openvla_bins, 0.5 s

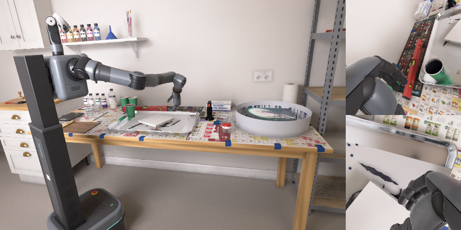R -19 -80 1581, -63 31 71, 42 91 -2, 36, tips 17 21 124, 26 73 124, 6 74 125, -15 74 121. L -605 -286 1812, 6 95 30, -87 20 -46, 58, tips 17 -10 123, 27 -84 124, 6 -84 124, -13 -40 66. Base. Camera 603, -6 -95 -31

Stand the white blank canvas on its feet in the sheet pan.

137 106 111 128 128 128 255 128 107 127 130 147 128 128 149 128 126 148 128 128 128 128 128 128 128 152 128 128 128 128 128 128 128 128 128 128 128 128 128 128 128
